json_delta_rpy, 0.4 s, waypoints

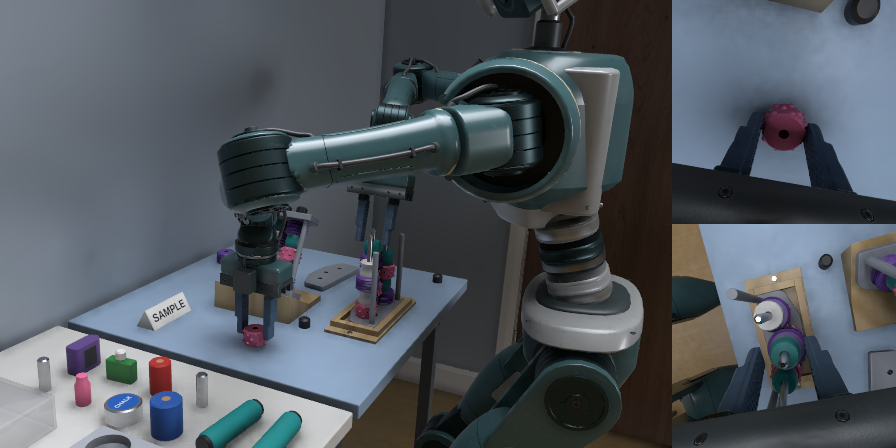R 290 -20 155, 1 26 -97, 100 -8 -1, 39. L 422 176 30, 1 0 -100, -100 9 -1, 40. Base. Camera -58 1092 510, 34 -90 -28, -93 -36 4

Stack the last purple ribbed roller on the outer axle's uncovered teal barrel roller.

{"right": {"position": {"x": 43.7, "y": -32.5, "z": 43.0}, "rotation": {"roll": 1.5, "pitch": -0.3, "yaw": -5.5}, "grip": 0.40}, "left": {"position": {"x": -16.6, "y": -23.7, "z": 40.8}, "rotation": {"roll": 0.0, "pitch": -0.1, "yaw": 0.1}, "grip": 0.25}, "base": {"forward": -0.2, "left": -0.2, "turn_left": 0.0}}
